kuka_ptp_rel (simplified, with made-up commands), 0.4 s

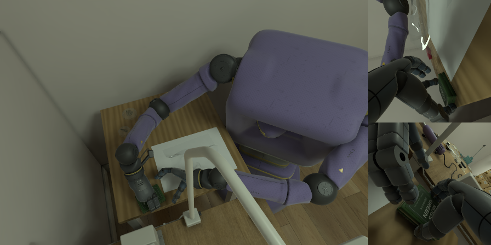R joints 55 45 -21 89 -106 80 137, 619 -338 15, 10 -5 -99, 53 85 2, 63, tips 16 2 105, 26 81 106, 7 81 106. L joints 87 -14 -87 65 53 -21 -48, 568 -290 49, 73 -46 -51, 48 87 -10, 83, tips 17 11 104, 26 -92 107, 7 -92 107. Torso joints 158. Camera 797 -69 849, -52 -29 -81, -44 90 -4

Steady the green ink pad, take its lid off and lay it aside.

R: GRIP(47.9)
R: SET_thumb({thumb_x 1.6, thumb_y 0.0, thumb_z -0.2})
L: PTP_REL {A1 0.12, A2 -0.40, A3 -0.45, A4 -0.97, A5 0.87, A6 0.65, A7 -0.62}
